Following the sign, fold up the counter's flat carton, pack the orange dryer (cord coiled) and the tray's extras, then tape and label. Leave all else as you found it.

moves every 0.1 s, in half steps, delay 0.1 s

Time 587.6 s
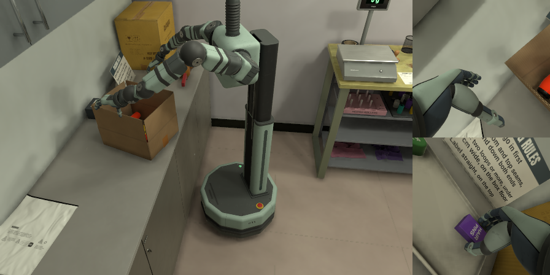C540 R391768745500600500400500500050t513509604i517572606m503572605r489571602e459682707 L380690526469592522588537470081t512511603i518410604m503411605r489410602e476621508

Ri500499500
R503496497
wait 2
Rt500503500i500497500m500496500r500497500
Rt500507500i500494500m500493500r500493500
Rt500510500i500491500m500490500r500490500
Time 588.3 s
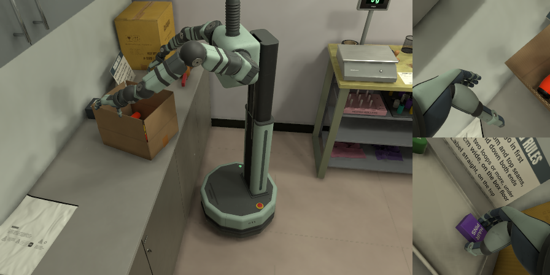C540 R391769745500600500400500500047t513510604i517569606m503569605r489570602e459683707 L380690526469592522588537470081t512511603i518410604m503411605r489410602e476621508

Rt500511500i500489500m500489500r500489500
Rt500502500i500498500m500499500r500494500
Rt500506499i500497499m500499499r500498500
Rt501513497i500495498m500499498r500498499
Rt501515497i500494499m500497499
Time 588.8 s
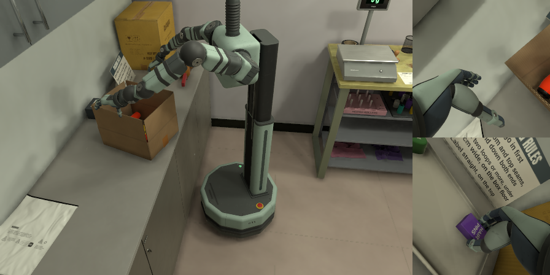C540 R391769745500600500400500500033t513516605i517562605m503562605r489561603e459683707 L380690526469592522588537470081t512511603i518410604m503411605r489410602e476621508

Rt500514497i500492499m500495499
hold
hold
hold
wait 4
R503484497
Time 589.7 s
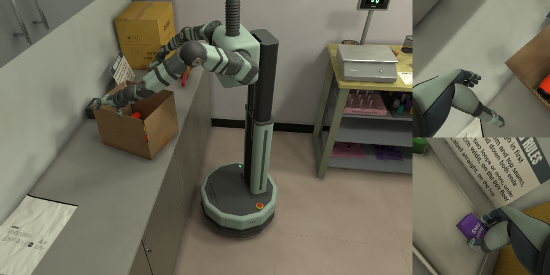C540 R391769745500600500400500500031t513518604i518561605m503561605r489560602e459683707 L379690526469592522588537470081t512511603i518410604m503411605r489410602e476621508

R502470495
R500464485
R501464471501502497500
R500466463501504497500
R497464456t498514497r501498500e510438513
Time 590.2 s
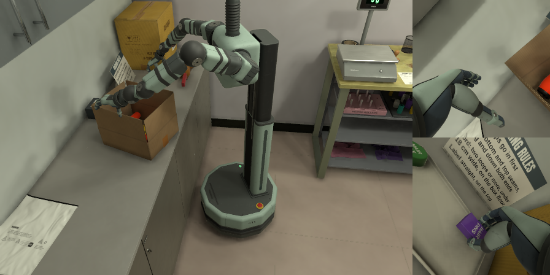C540 R390762741501600500400501500031t513518604i518561605m503561605r489560602e458670710 L380690526469592522588537470081t512511603i518410604m503411605r489410602e476621508

R494460444499504498500
R494458433500504496500
R492452425500506496500
R491444411500506496500
R489436401502506495500
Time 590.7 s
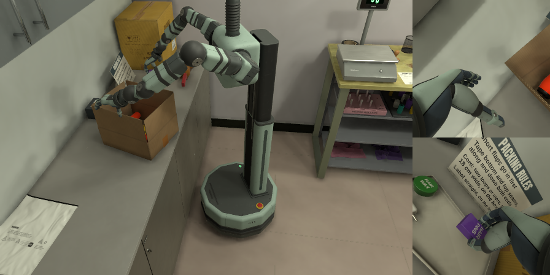C540 R388752726504600501400504505031t512518604i518561605m503561605r490561602e461655713 L380690526469592522588537470081t512511603i518410604m503411605r489410602e476621508

R490434400503506497500e495446487
R493434401503508497500e488450481
R495436400500508496500
R498438401500506496500t501514497
R498440401502506495500
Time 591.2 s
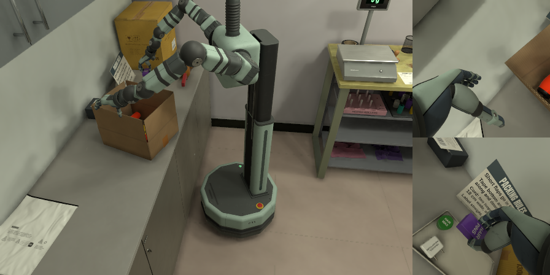C540 R386736700508600502401508512031t512518604i518561605m503561605r490561602e460641709 L380690526469592522588537470081t512511603i518410604m503411605r489410602e476621509

R498440401502506495500
R499440400500506496500
R503440399500504494500
R503442399500504494500
R503442399502506495500
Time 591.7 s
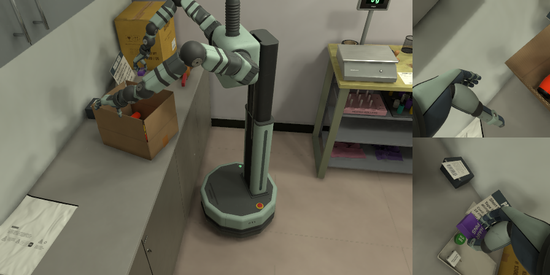C540 R386722674513599503402512516031t513518604i518561605m503561605r490561602e453627697 L379690526469592522588537470081t512511603i518410604m503411605r489410602e476621509

R506446400502506495500e472462427
R508448399500506496500
R507450397500506496500
R509450397500506496500
R510454396500506494500
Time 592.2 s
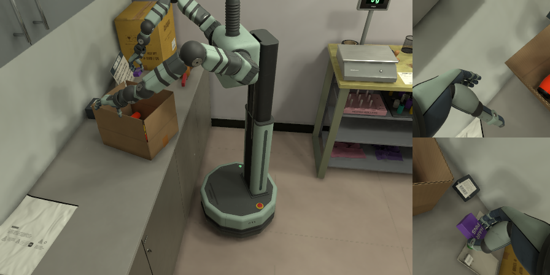C540 R387708648517598503404516522031t513518604i518561605m503561605r490561602e447616678 L379690526469592522588537470081t512511603i518410604m503411605r489410602e476621509

R514460394500506494500
R516464393500506494500
R518472393498506494500
R520480392498506494500
R522492393498506494500
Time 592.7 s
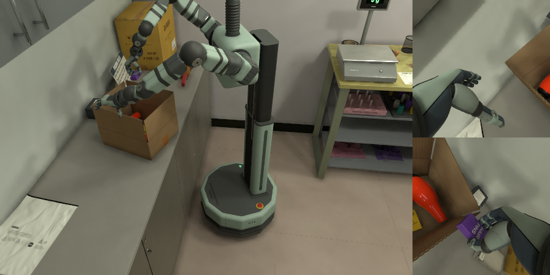C540 R392699617524597501406522527031t513518604i518561605m503561605r490561602e445610651 L380690526469592522588537470081t512511603i518410604m503411605r489410602e476621509

R525506394497506493500
R529526399495508493500
R530544407495508493500
R531562420495508493500
R533578434493510494500e474562448
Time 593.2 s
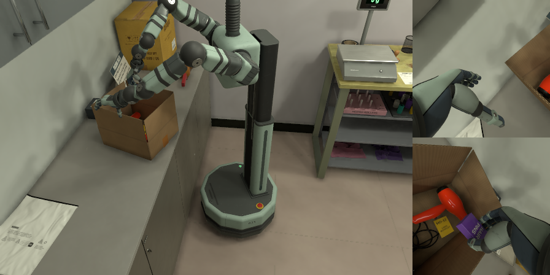C540 R399706593529596497410529532031t513518604i518561605m503561605r490561602e443615634 L380690526469592522588537470081t512511603i518410604m503411605r489410602e476621509

R531590450493510494500
R530598463493508494500
R527602476491508495500
R527608482491508495500
R524610490494508496500
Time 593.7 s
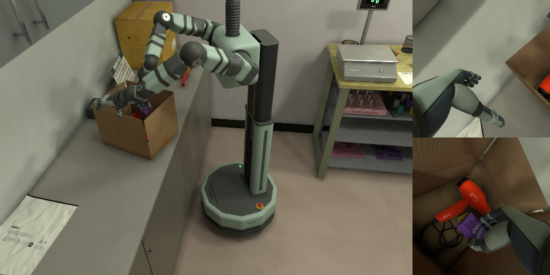C540 R406731581534593489415536537031t513518604i518561605m503561605r490561602e437631624 L380690526469592522588537470081t512511603i518410604m503411605r489410602e476621509

R524610494494506496500
R521602498494506496500
R516590502495504498500
R510570502
R504550505498502501500
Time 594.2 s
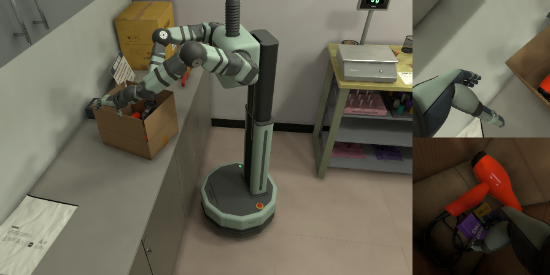C540 R411757579537591483418541540031t513518604i518561605m503561605r490561602e433650620 L380690526469592522588537470081t512511603i518410604m503411605r489410602e477621509

R502528504
R502512504
hold
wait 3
Rt501511498i500494499m501497500r500498499
Rt500504500i500498500m500499500r500499500
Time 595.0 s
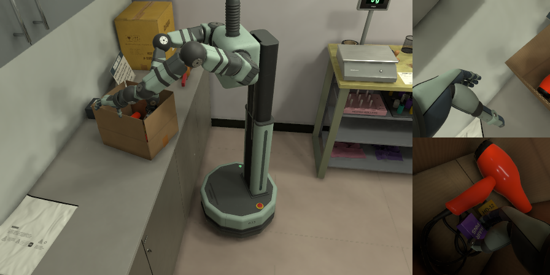C540 R412763579536591482418541540031t513518604i518561605m503561605r490561602e433656619 L380690526469592522588537470081t512511603i518410604m503411605r489410602e477621509

Rt500499500i500501500m500501500r500501500
hold
Ri500501500m500501500r500501500
Rt500499500i500501500m500501500r500502500
Rt500498500i500503500m500503500r500503500
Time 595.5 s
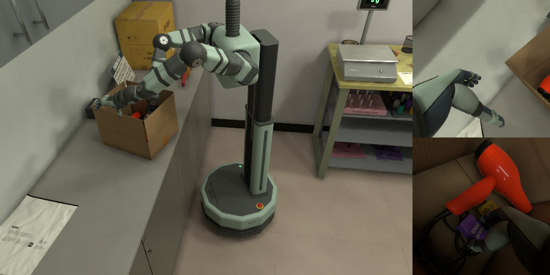C540 R412763579537591482418541540035t513516605i518563606m503562605r490562602e433656619 L380690526469592522588537470081t512511603i518410604m503411605r489410602e477621509

Rt500493500i500506500m500506500r500507500
Ri500506500m500506500r500507500
hold
Rt500498500
hold
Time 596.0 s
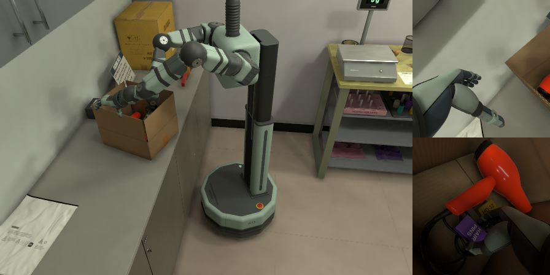C540 R412763579536591482418541540047t513509605i518569606m503569605r490569602e433656619 L380690526469592522588537470081t512511603i518410604m503411605r489410602e477621509

hold
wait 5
R503482503t500498500i500502500m500503500r500502500
R501462502t500495500i500505500m500505500r500505500
R493434505501502502500
R490414506503502503500t500497500
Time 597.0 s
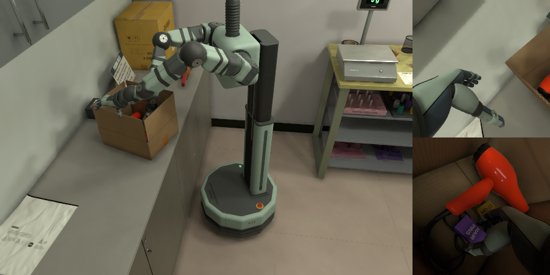C540 R411759579536591482418541540052t513507605i518572606m503572605r490572602e433653619 L380690526469592522588537470081t512511603i518410604m503411605r489410602e477621509

R484398509504502505500
R482396514503504507500
R479394517503504507500e512434523
R481394521505504507500e515438524
R481396527505504507500
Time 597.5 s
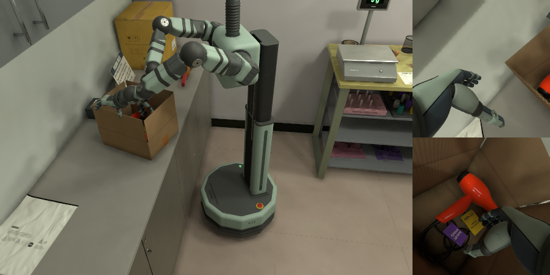C540 R407734581531594484417535544058t513504605i518574606m503574605r490575602e435635624 L380690526469592522588537470081t512511603i518410604m503411605r489410602e476621509

R482400536503504507500
R483402546503504507500
R484408555503504507500
R485422572503504507500
R486440586503504507500
